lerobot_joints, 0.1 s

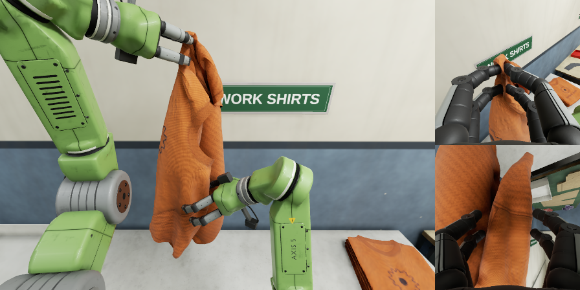R joints -11 14 50 93 164 141 18, 542 44 483, 43 69 -59, -85 53 0, 77, tips 19 -47 147, 18 47 147, -18 47 146, -18 -47 147. L joints 4 89 6 97 164 149 -153, 579 66 850, 75 -60 -26, -65 -74 -18, 0, tips 20 0 146, 18 -16 145, -18 -13 145, -18 2 147. Torso joints 778. Base. Head 0 26. Camera 127 1 856, 90 0 -44, 0 -100 0
{"right_j1.pos": -10.9, "right_j2.pos": 14.4, "right_j3.pos": 50.4, "right_j4.pos": 93.3, "right_j5.pos": 164.3, "right_j6.pos": 141.2, "right_j7.pos": 18.0, "right_grip.pos": 61, "right_thumb_x.pos": 18.8, "right_thumb_y.pos": -46.6, "right_thumb_z.pos": 146.9, "right_index_x.pos": 18.4, "right_index_y.pos": 46.8, "right_index_z.pos": 146.7, "right_middle_x.pos": -18.4, "right_middle_y.pos": 46.9, "right_middle_z.pos": 146.4, "right_ring_x.pos": -18.4, "right_ring_y.pos": -46.6, "right_ring_z.pos": 146.7, "left_j1.pos": 3.6, "left_j2.pos": 88.9, "left_j3.pos": 5.7, "left_j4.pos": 97.1, "left_j5.pos": 163.8, "left_j6.pos": 149.3, "left_j7.pos": -153.2, "left_grip.pos": 0, "left_thumb_x.pos": 20.2, "left_thumb_y.pos": -0.5, "left_thumb_z.pos": 146.2, "left_index_x.pos": 18.4, "left_index_y.pos": -16.0, "left_index_z.pos": 145.0, "left_middle_x.pos": -18.4, "left_middle_y.pos": -13.1, "left_middle_z.pos": 145.4, "left_ring_x.pos": -18.4, "left_ring_y.pos": 2.0, "left_ring_z.pos": 146.7, "t1.pos": 778.1, "forward.pos": 0.0, "left.pos": 0.0, "turn_left.pos": 0.0, "pan.pos": 0.0, "tilt.pos": 25.9}

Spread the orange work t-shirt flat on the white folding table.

{"right_j1.pos": -10.8, "right_j2.pos": 14.3, "right_j3.pos": 50.5, "right_j4.pos": 93.3, "right_j5.pos": 164.3, "right_j6.pos": 141.3, "right_j7.pos": 18.0, "right_grip.pos": 62, "right_thumb_x.pos": 18.8, "right_thumb_y.pos": -46.9, "right_thumb_z.pos": 146.9, "right_index_x.pos": 18.4, "right_index_y.pos": 47.1, "right_index_z.pos": 146.7, "right_middle_x.pos": -18.4, "right_middle_y.pos": 47.2, "right_middle_z.pos": 146.4, "right_ring_x.pos": -18.4, "right_ring_y.pos": -47.0, "right_ring_z.pos": 146.7, "left_j1.pos": 3.6, "left_j2.pos": 88.8, "left_j3.pos": 5.8, "left_j4.pos": 97.2, "left_j5.pos": 163.9, "left_j6.pos": 149.3, "left_j7.pos": -153.3, "left_grip.pos": 0, "left_thumb_x.pos": 18.6, "left_thumb_y.pos": -30.8, "left_thumb_z.pos": 122.9, "left_index_x.pos": 18.4, "left_index_y.pos": 26.9, "left_index_z.pos": 118.0, "left_middle_x.pos": -18.4, "left_middle_y.pos": 29.9, "left_middle_z.pos": 115.5, "left_ring_x.pos": -18.4, "left_ring_y.pos": -40.0, "left_ring_z.pos": 110.7, "t1.pos": 778.9, "forward.pos": 0.2, "left.pos": 0.0, "turn_left.pos": 0.0, "pan.pos": 0.0, "tilt.pos": 25.9}
